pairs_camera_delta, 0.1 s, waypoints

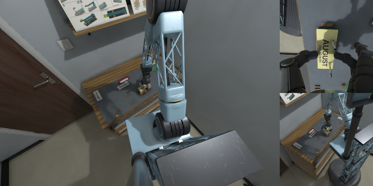R 50 -71 1014, 0 50 86, -57 -71 41, 46, tips 0 -37 159, 30 95 176, 0 33 161, -30 95 176. Base. Camera 1736, 0 -50 -86

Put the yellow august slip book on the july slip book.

position x=+0 y=-1 z=-2 rotation rx=+0.1 ry=+0.3 rz=+0.5 grip=+8 thumb thumb_x=+0 thumb_y=-3 thumb_z=+4 index index_x=+0 index_y=+13 index_z=-6 middle middle_x=+0 middle_y=+6 middle_z=+3 ring ring_x=+0 ring_y=+14 ring_z=-8 | base forward=+0 left=+0 turn_left=+0.1
